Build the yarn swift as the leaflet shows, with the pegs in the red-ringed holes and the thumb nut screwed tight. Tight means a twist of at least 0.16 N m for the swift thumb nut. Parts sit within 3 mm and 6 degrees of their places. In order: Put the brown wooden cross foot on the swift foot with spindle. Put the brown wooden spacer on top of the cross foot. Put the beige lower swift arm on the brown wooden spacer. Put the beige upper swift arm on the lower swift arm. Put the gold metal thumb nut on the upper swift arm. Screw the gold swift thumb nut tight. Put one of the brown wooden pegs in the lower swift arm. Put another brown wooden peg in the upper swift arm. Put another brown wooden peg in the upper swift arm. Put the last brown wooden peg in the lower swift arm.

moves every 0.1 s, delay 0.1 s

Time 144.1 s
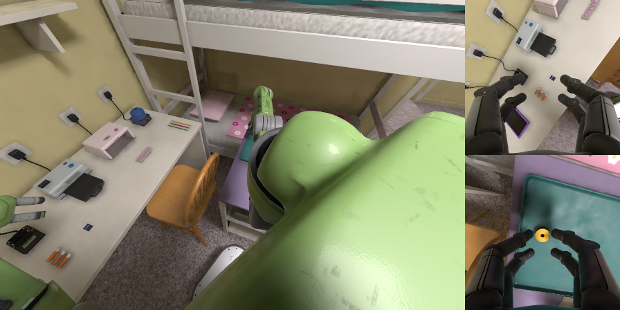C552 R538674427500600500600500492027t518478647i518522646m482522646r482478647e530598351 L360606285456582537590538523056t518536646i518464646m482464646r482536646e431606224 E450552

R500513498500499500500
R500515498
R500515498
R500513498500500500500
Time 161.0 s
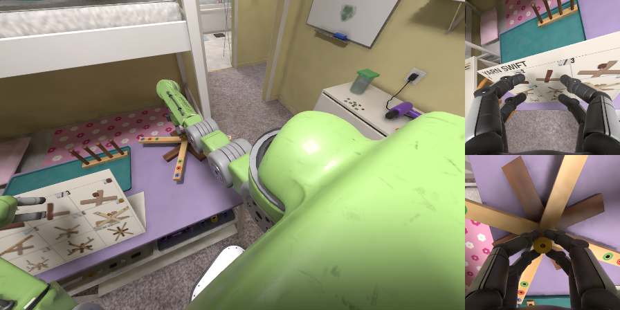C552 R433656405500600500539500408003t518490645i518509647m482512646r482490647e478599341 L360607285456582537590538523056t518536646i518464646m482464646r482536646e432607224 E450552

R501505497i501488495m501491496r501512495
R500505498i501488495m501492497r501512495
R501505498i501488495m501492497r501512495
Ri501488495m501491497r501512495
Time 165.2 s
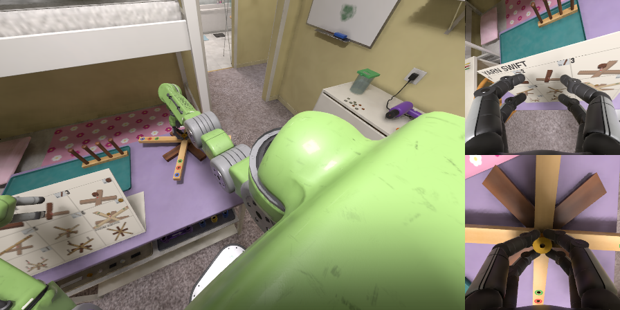C552 R433659405500600500599500511005t519489646i518509647m482512646r482488648e478590341 L360606285456582537590538523056t518536646i518464646m482464646r482536646e432605224 E450552

R501500498t500498500i500502500m500502500r500499500
Rt500498500i500503500m500503500r500498500
R501500498500498500500t500494500i500508499m500507500r500493499
R500500498500487500500t500492501i500511500m500508501r500491499
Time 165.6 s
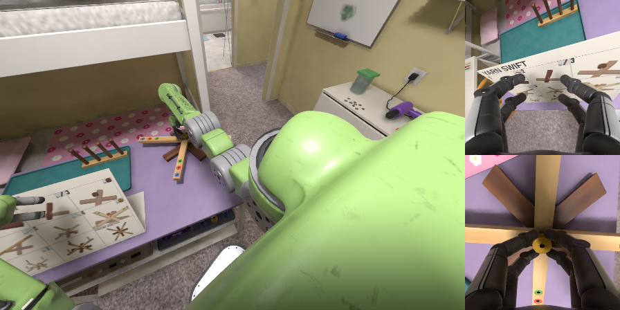C552 R433659405500600500599500512008t519487646i518511647m482514646r482487648e478590341 L360606285456582537590538523056t518536646i518464646m482464646r482536646e432605224 E450552

R500499498500474500500t500493501i500511500m500504501
R500498498500459500500t500498501i500505500r500498500
R501498498500449500500t500501500i500499500m500499500r500501500
R500498498500444501500
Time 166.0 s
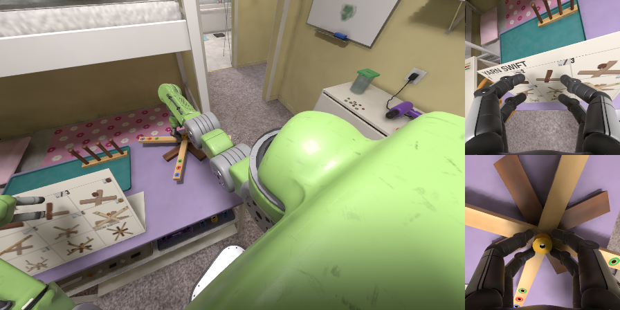C552 R433659404500600499589500546027t519479647i518522647m482520647r482479647e478591341 L360606285456582537590538523056t518536646i518464646m482464646r482536646e432605224 E450552

R501498498500443501500
R501499498500443500500
R501499498500443500500
R501499498500443500500
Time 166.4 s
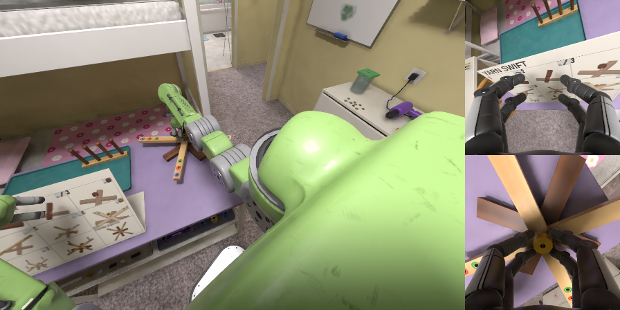C552 R433659404500600499526501597023t519481646i518519647m482519647r482480647e478593341 L360606285456582537590538523056t518536646i518464646m482464646r482536646e432605224 E450552

R501499498500443501500
R501499498500442500500
R501498499500443500500
R501498498500443500500e498497502 Le497503503
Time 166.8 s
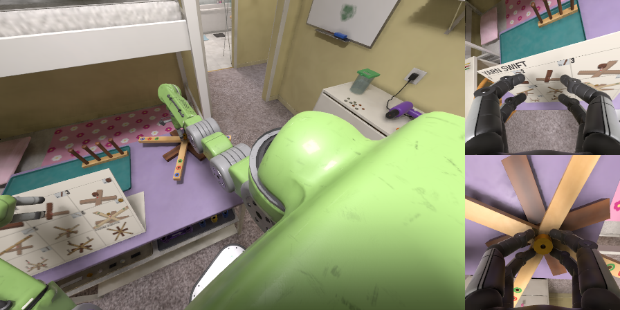C552 R433659404501600500436501577023t519481646i518519647m482519647r482480647e477596341 L360606285456582537590538523056t518536646i518464646m482464646r482536646e432605224 E450552

R501499498500443500500
R501500498500443500500
R501499498500443500500
R501499498500443500500
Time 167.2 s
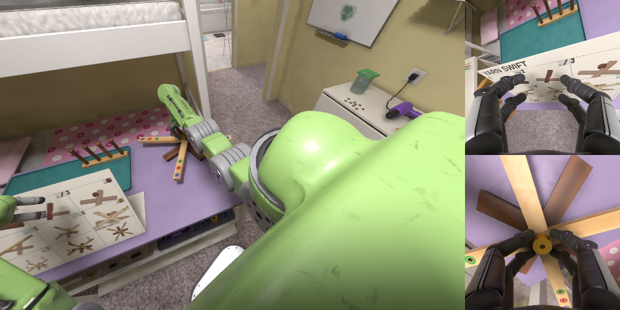C552 R433659404501600500400501504023t519481646i518519647m482519647r482480647e478597341 L360607285456582537590538523056t518536646i518464646m482464646r482536646e432606225 E450552

R501499498500443500500
R501499498500443500500
R501498498500443500500
R501499498500443500500
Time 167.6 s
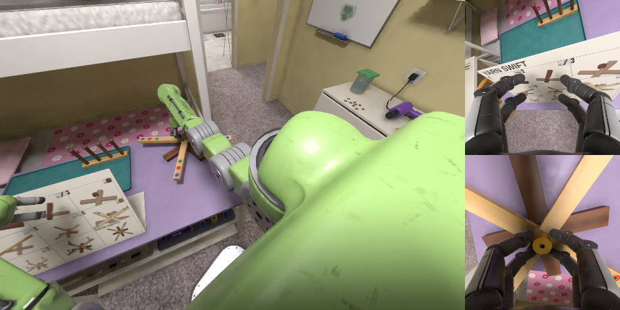C552 R433659404501600500430500428023t519481646i518519647m482519647r482480647e478599341 L360607285456582537590538523056t518536646i518464646m482464646r482536646e432606225 E450552

R500498499500443501500
R501499498500443500500
R501498499500443500500
R501499498500442500500
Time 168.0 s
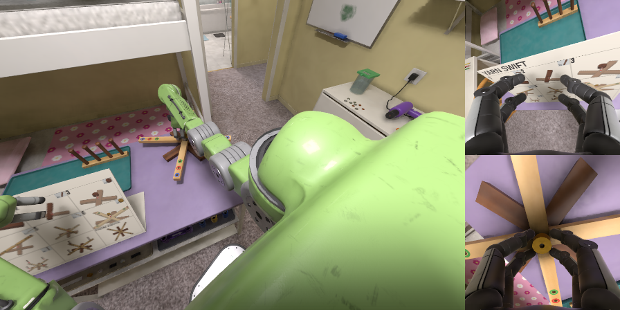C552 R433659404500600500496500400023t519481646i518519647m482519647r482480647e478600341 L360607285456582537590538523056t518536646i518464646m482464646r482536646e432606224 E450552

R501499498500444500500
R501500498500454500500
R501499499500465501500
R501498499501480501500
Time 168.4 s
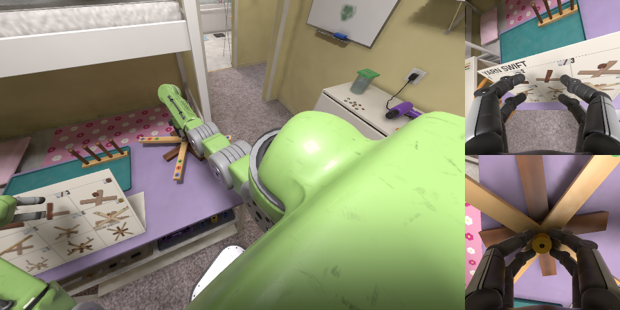C552 R433660404500600500568500427023t519481646i518519647m482519647r482480647e478600341 L360607285456582537590538523056t518536646i518464646m482464646r482536646e432606225 E450552

hold
hold
R500498498t500502500i500497500m500497500r500503500
Rt500505500i500495500m500495500r500505500
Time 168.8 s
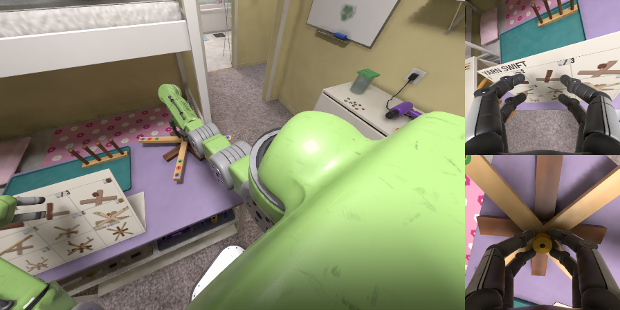C552 R433659404499600500580501440022t519481646i518519647m482519647r482481647e478601341 L360607285456582537590538523056t518536646i518464646m482464646r482536646e432606225 E450552

Ri500494500m500495500r500505500
R501500498t500505500i500494500m500494500r500505500
Rt500505500i500499500m500494500r500505500
R501499498500502500500t499500500m500494500r500505500
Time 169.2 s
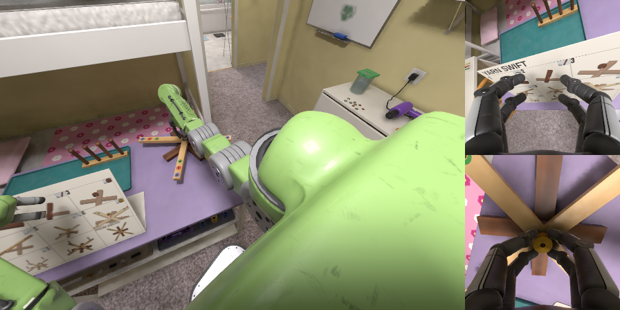C552 R433659404499600500580501439012t519486647i518514647m482513647r482486647e478601341 L360607285456582537590538523056t518536646i518464646m482464646r482536646e432606225 E450552

R500499498500513500500t500499500m500499500r500505500
R501499498500526500500t500504499i500495498m500496498r500503499
R501499498500541500500t500508497i500490496m500491496r500506497
R501499498500551500500t500509497m500490496r500506497
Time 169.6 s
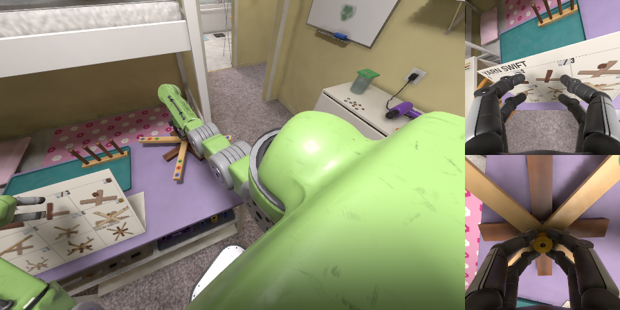C552 R433659404500600500561501421011t519486647i518513647m482511647r482490647e478600340 L360607285456582537590538523056t518536646i518464646m482464646r482536646e432606224 E450552

R501498498500556500500i500491496m500491496r500508496
R501498498500557500500i500490496m500490496
R501498498500557500500m500491496r500508496
R501498497500557500500
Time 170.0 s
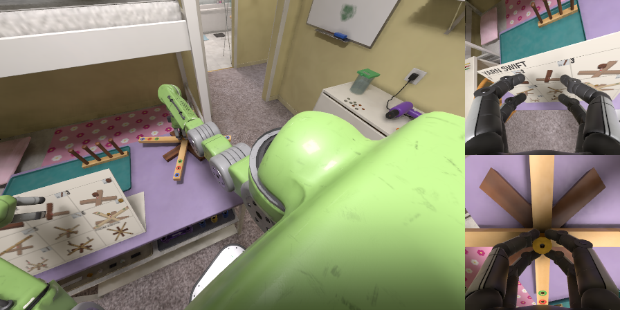C552 R433660404500600500494500400007t519488646i518511646m482509646r482491646e478599340 L360607285456582537590538523056t518536646i518464646m482464646r482536646e432606224 E450552

R501498497500557500500
R500498498500558500500
R501498498500558500500
R501498497500557500500
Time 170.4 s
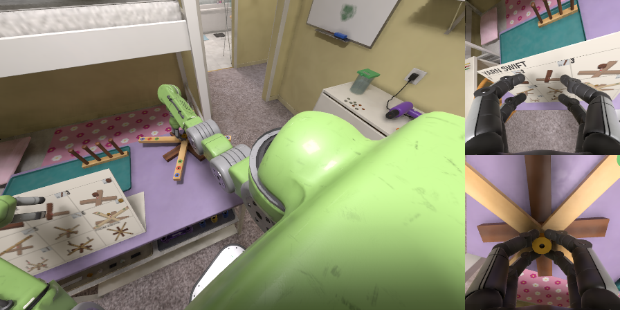C552 R433660404501600500415501447006t519488646i518511646m482509646r482490646e478595340 L360607285456582537590538523056t518536646i518464646m482464646r482536646e432606224 E450552

R501498497500557500500
R500498498500557500500
R501498498500557500500
R501498498501557500500
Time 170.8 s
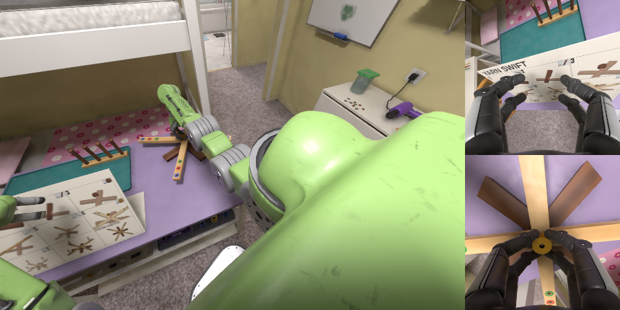C552 R433660404501600500404501527006t519488646i518511646m482509646r482490646e477591341 L360607285456582537590538523056t518536646i518464646m482464646r482536646e432606224 E450552

R500498498501557500500
R500498497500557501500
R500498498500557501500
R501498498500557500500
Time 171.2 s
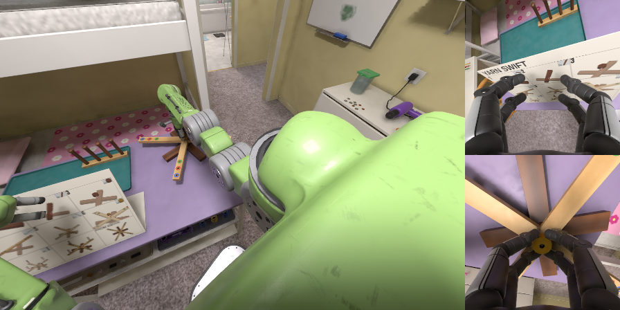C552 R433660404500600499456501590006t519489646i518511646m482509646r482490646e477585342 L360607285456582537590538523056t518536646i518464646m482464646r482536646e432606224 E450552

R501498498501557500500
R500498498501558500500
R500498498500557500500
R500498498500557500500
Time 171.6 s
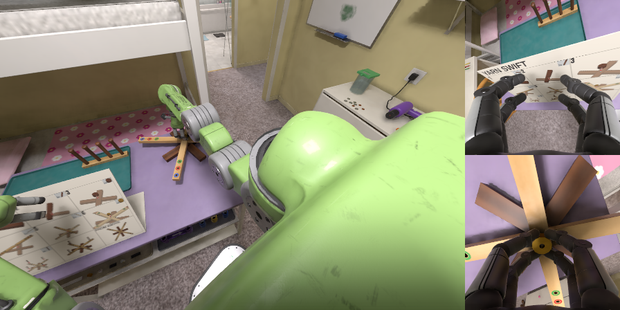C552 R433660404500600500538500592006t519489646i518511646m482509646r482490646e477582342 L360607285456582537590538523056t518536646i518464646m482464646r482536646e432606225 E450552

R500498499500557500500
R500498499501556500500
R501498499501547500500
R501498498500535500500
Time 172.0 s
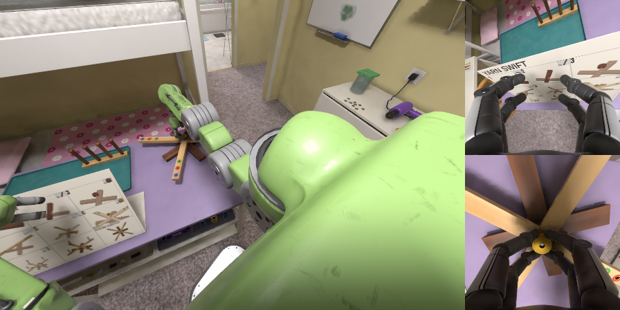C552 R433660404500600500593500536006t519489646i518511646m482509646r482490646e477583342 L360607285456582537590538523056t518536646i518464646m482464646r482536646e432606225 E450552

R501498498500519500500
R501498498500507500500
hold
hold
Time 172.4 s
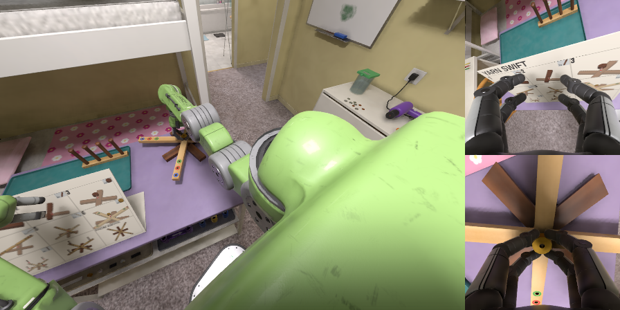C552 R433660404500600500599500512006t519489646i518511646m482509646r482490646e477583342 L360607285456582537590538523056t518536646i518464646m482464646r482536646e432606224 E450552

hold
hold
Rt499505498i500493497m500493497r500507497e500504499
R501497499t499500499i500499499m500500499r500500499e500508500 Le498500501
Rt499494500i500506500m500508500r500493500
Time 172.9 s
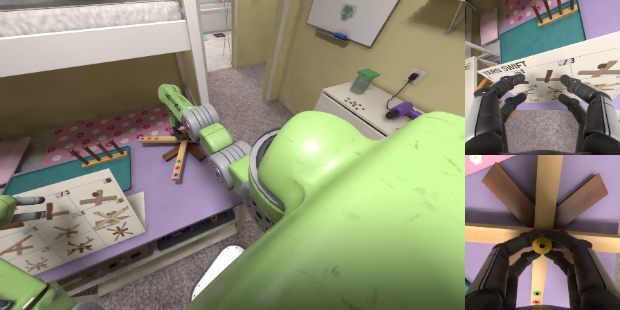C552 R433659404500600500599500512007t519488646i518511646m482509646r482490646e477584342 L360606285456582537590538523056t518536646i518464646m482464646r482536646e432606225 E450552

R501498498t500493500i500508501m500510501r500491501
R501498498t500493500i500508501m500510501r500491501
R502500498500498500500t500497501i500504501m500507501
R502500498500487500500t500499500m500502500r500498500
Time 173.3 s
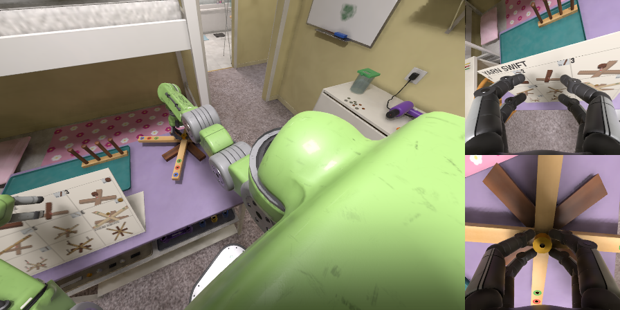C552 R433658404500600500599500513023t519480647i518519647m482520647r482480646e477584342 L360606285456582537590538523056t518536646i518464646m482464646r482536646e432606225 E450552

R501500498500474500500
R501499498500460500500m500499500r500501500
R501499498500450500500m500499500
R501499498500445500500
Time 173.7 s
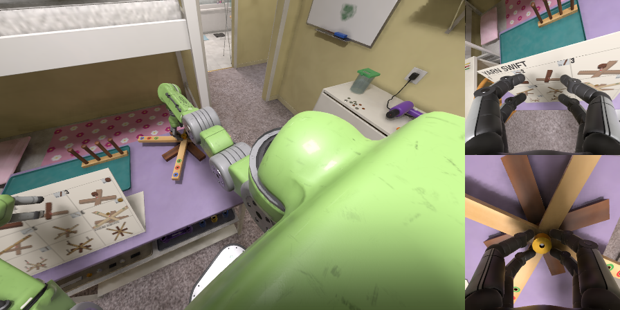C552 R433659404500600500578500563023t519480646i518520647m482520647r482481646e477586341 L360606285456582537590538523056t518536646i518464646m482464646r482536646e432606225 E450552

R501499497500444500500
R501499498500443500500
R501499498500444500500
R501499498500444500500
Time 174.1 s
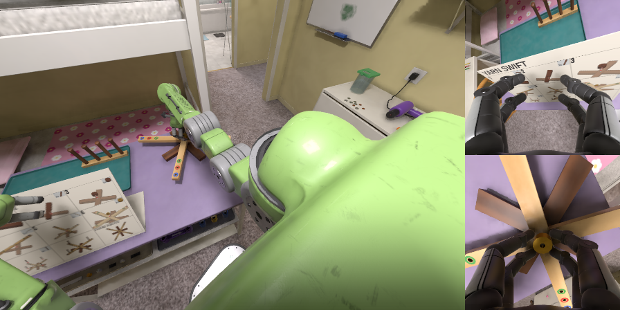C552 R433659404500600500506500600023t519480646i518520647m482520647r482481646e477590341 L360606285456582537590538523056t518536646i518464646m482464646r482536646e432606225 E450552

R501499498500444500500
R501499498500444500500
R501499498500444500500
R501499498500444500500
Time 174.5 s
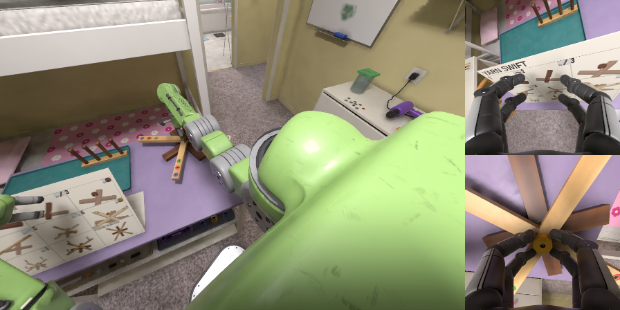C552 R433659404501600500431501572023t519480646i518520647m482520647r482481646e477594341 L360606285456582537590538523056t518536646i518464646m482464646r482536646e432606225 E450552

R501499498500443500500
R501499498500443500500
R501499498500444500500
R501499499500444500500
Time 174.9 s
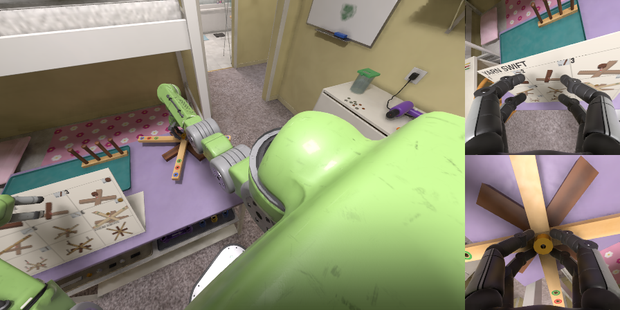C552 R433659404500600500400500507023t519480646i518520647m482520647r482481646e478596341 L360606285456582537590538523056t518536646i518464646m482464646r482536646e432606225 E450552

R501499498500444500500
R501498498500444500500
R501498498500444500500
R501499498500444500500
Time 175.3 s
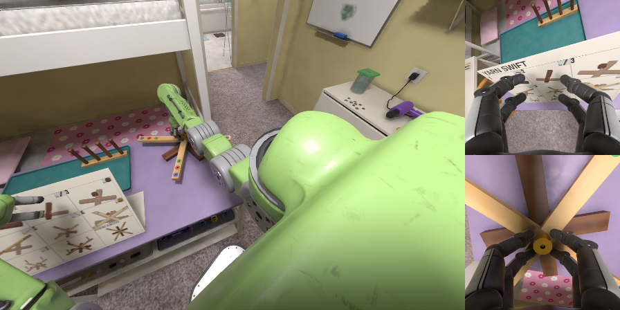C552 R433659404500600500434500425023t519480646i518520647m482520647r482481646e478598341 L360606285456582537590538523056t518536646i518464646m482464646r482536646e432606225 E450552

R501499499500443500500
R501499499500443500500
R501498499500444500500
R501499498500444500500
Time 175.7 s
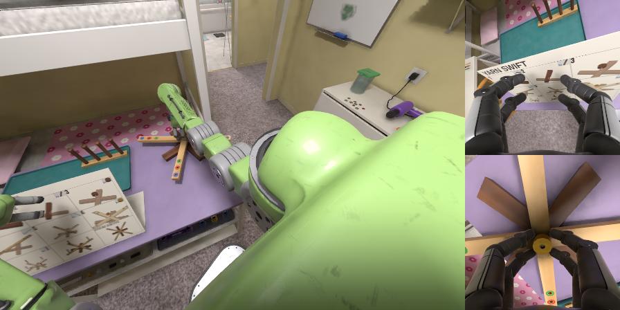C552 R433659404500600500501500400023t519480646i518520647m482520647r482481646e478599341 L360606285456582537590538523056t518536646i518464646m482464646r482536646e432606225 E450552

R501498498501445500500
R501499498501454500500
R500499498500466500500
R500499498500481500500
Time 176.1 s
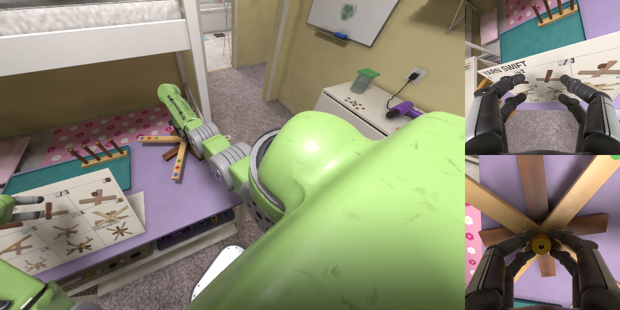C552 R433659404500600500571500430023t519480646i518520647m482520647r482481646e478600341 L360606285456582537590538523056t518536646i518464646m482464646r482536646e432606225 E450552

hold
R501499498
hold
Rt500502500i500497500m500497500r500502500
Rt500504500i500495500m500495500r500505500
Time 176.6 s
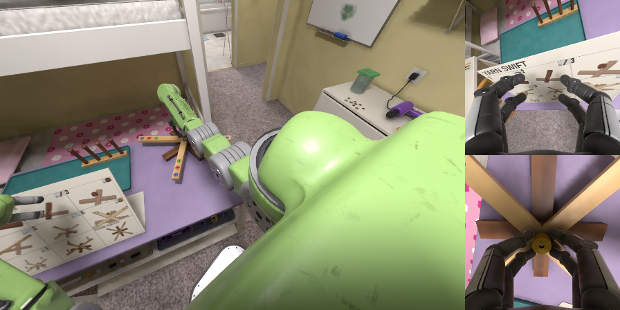C552 R433659404500600500575500434023t519480646i518519647m482519647r482481646e478600341 L360606285456582537590538523056t518536646i518464646m482464646r482536646e432606225 E450552

R500498498t500504500i500494500m500495500
Rt500504500i500494500m500495500r500505500
R500499498t500504500i500494500m500495500r500505500
Rt500504500i500494500m500494500r500505500
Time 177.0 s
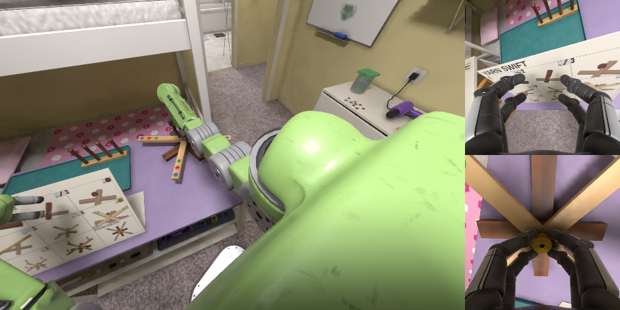C552 R433659404500600500575500434013t519485646i518514647m482514647r482486647e478600341 L360606285456582537590538523056t518536646i518464646m482464646r482536646e432606225 E450552

R501499498500502500500t500499500i500499499m500494500r500501500
R501500498500512500500t500503499i500493497m500495498r500505498
R501500499500525501500t500507497i500489495m500492496r500509496
R501499499500540501500t500506498i500492497m500495497r500507497
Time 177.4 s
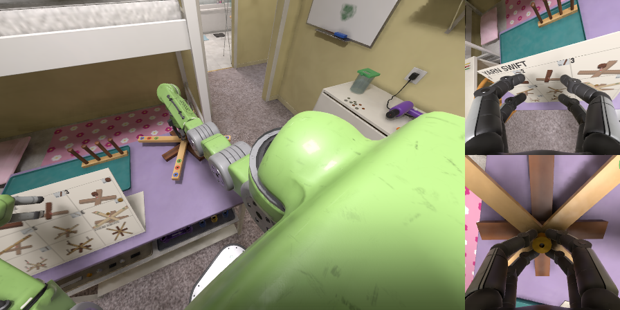C552 R433659404500600500566500425010t519486647i518511647m482510647r482488646e478599341 L360606285456582537590538523056t518536646i518464646m482464646r482536646e432606225 E450552

R501499498500551500500m500494497
R501499498500555500500i500492497r500506497
R501498498500556500500t500505498m500492497r500507497
R501498499500557500500i500491496m500492496r500508496
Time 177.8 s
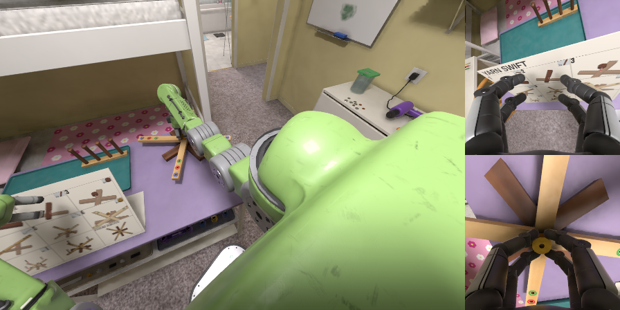C552 R433659404500600500499500400006t519487646i518510646m482510646r482489646e478598340 L360606285456582537590538523056t518536646i518464646m482464646r482536646e432606225 E450552

R501499499500557500500
R501498498500556500500t499505498r500508497
R502498498500556500500e499494501
R501498498500556500500
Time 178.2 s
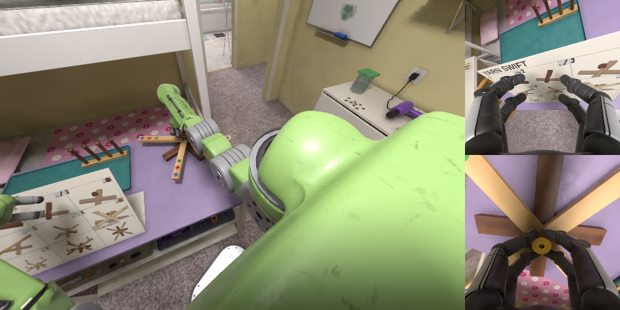C552 R433659404500600500425500433005t519488646i518509646m482509646r482489646e478596340 L360606285456582537590538523056t518536646i518464646m482464646r482536646e432606224 E450552

R501498498500556500500
R502498498500556500500
R502498498500557500500e499493502
R501498498500557500500
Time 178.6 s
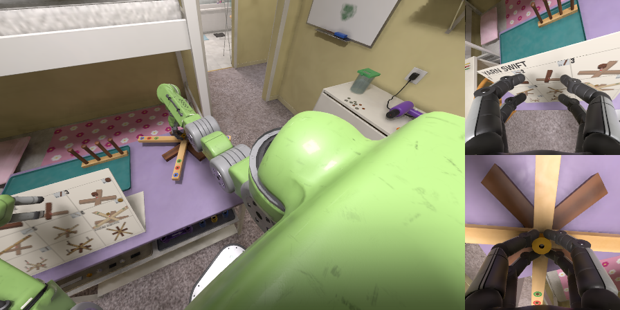C552 R433659404500600500400500499005t519488646i518509646m482509646r482489646e477593341 L360606285456582537590538523056t518536646i518464646m482464646r482536646e432606224 E450552

R501498498500557500500
R501498497500556500500e499497501 Le499499501
R501498497500556500500
R501498498501556500500
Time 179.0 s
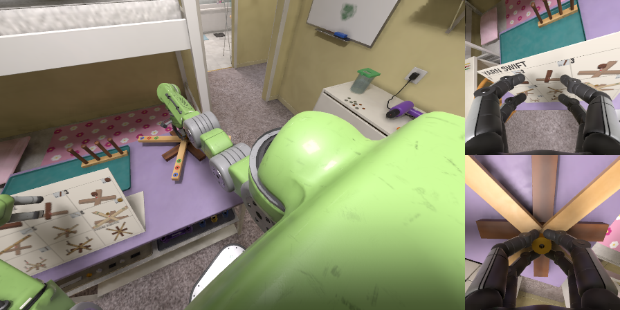C552 R433658404500600499440501580005t519488646i518509646m482509646r482490646e477590341 L360605285456582537590538523056t518536646i518464646m482464646r482536646e432605224 E450552

R500498498501557500500
R500498497500556500500
R500498497500556500500
R500498498500556500500
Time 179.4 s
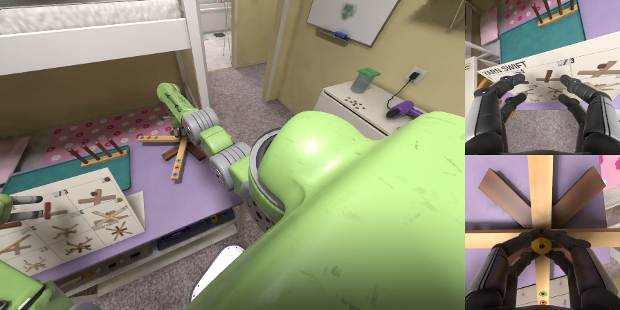C552 R433658404500600499519501598005t519488646i518509646m482509646r482490646e477584342 L360605285456582537590538523056t518536646i518464646m482464646r482536646e432605224 E450552

R500498498501557500500
R500498498501557500500
R501498498501555500500
R500498498500546500500
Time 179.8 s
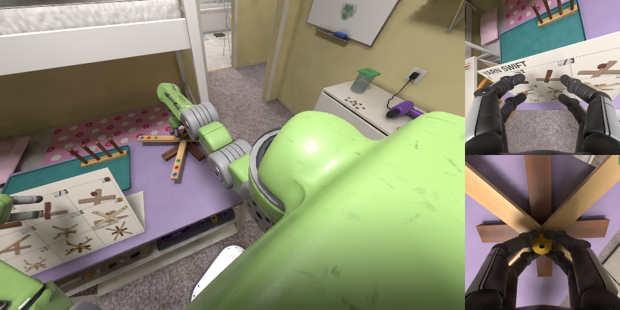C552 R433658404500600500579500561005t519488646i518509646m482509646r482490646e477582342 L360605285456582537590538523056t518536646i518464646m482464646r482536646e432605224 E450552

R500498498500534500500
R500498498500519500500
R500498498501507500500
hold
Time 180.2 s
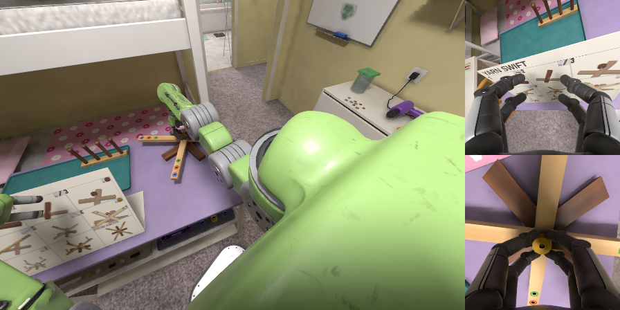C552 R433658404500600499599500513005t519488646i518510646m482509646r482490646e477582342 L360605285456582537590538523056t518536646i518464646m482464646r482536646e432605224 E450552

hold
Re500504500
R501497499t500502499i500496498m500496498r500504498e500507500 Le498500501
R501498499t500497500i500503500m500504500r500497500
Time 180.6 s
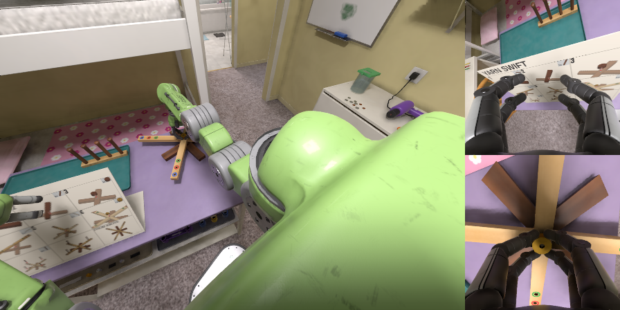C552 R433658404500600500599500513005t519488646i518510646m482509646r482490646e477583341 L360605285456582537590538523056t518536646i518464646m482464646r482536646e432605225 E450552

Rt500493501i500509501m500509501r500492501
Rt500493501i500509501m500509501r500491501
R501499498500498500500i500508501m500508501r500492501
R501500497500487500500i500503500m500504500r500497500
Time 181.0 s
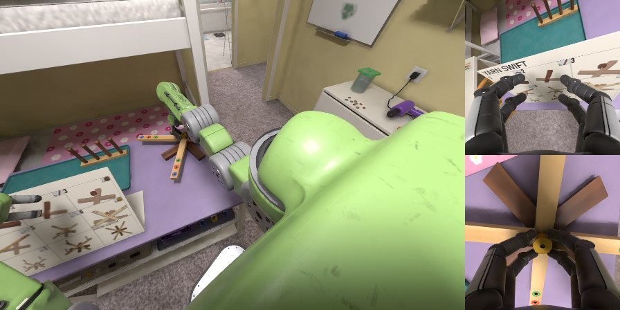C552 R433657404500600500599500513020t519481647i518518647m482518647r482482646e477583341 L360604285456582537590538523056t518536646i518464646m482464646r482536646e432604225 E450552

R501500497500474500500m500501500
R501499497500460500500m500499500r500501500
R501499498500449500500
R502499498500445500500
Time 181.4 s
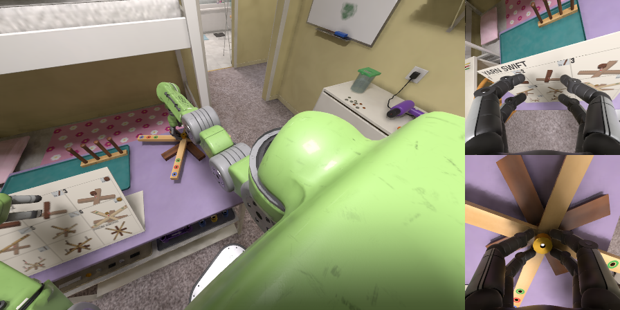C552 R433657404500600500583500555023t519480647i518520647m482520647r482480647e477586341 L360604285456582537590538523056t518536646i518464646m482464646r482536646e432604225 E450552

R501499498499444500500
R501499498499443500500
R501499498500443500500
R501499498500444500500
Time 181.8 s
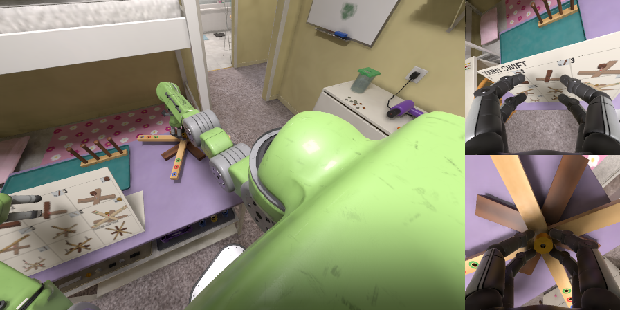C552 R433657404500600499515501599023t519480647i518520647m482519647r482481647e477590341 L360604285456582537590538523056t518536646i518464646m482464646r482536646e432604225 E450552

R501499498500444500500
R501499498500444501500
R501499498500444500500
R501499499500444500500
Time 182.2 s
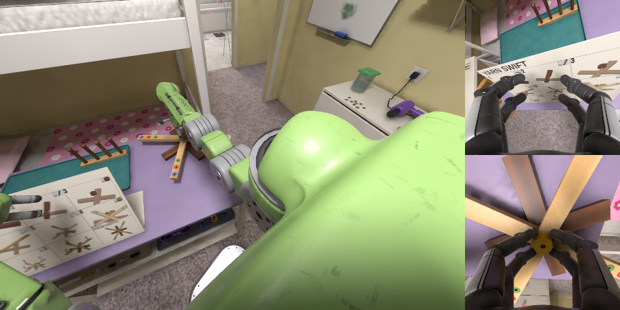C552 R433658404500600500438500578023t519480647i518520647m482519647r482481647e477593341 L360604285456582537590538523056t518536646i518464646m482464646r482536646e432604225 E450552

R501498499500443500500
R501499498500444500500
R501499498500444500500
R501499498500444500500
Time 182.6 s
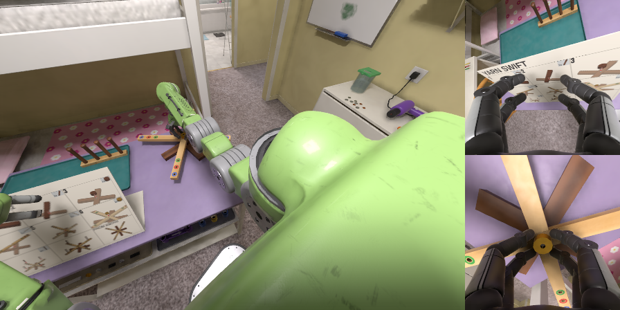C552 R433657404500600500400500507023t519480647i518520647m482519647r482481647e477595341 L360604285456582537590538523056t518536646i518464646m482464646r482536646e432604225 E450552

R501499498500444500500
R501499498500443500500
R501499498500443500500
R501498499500444500500
